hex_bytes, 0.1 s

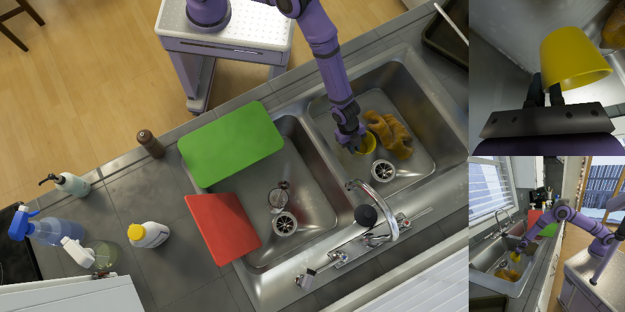R 374 1284 386, 32 84 -44, 90 -13 42, 11. Camera 1399, -5 96 27, 100 5 0

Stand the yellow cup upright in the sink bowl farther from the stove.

8557E78A680C8127DBE58
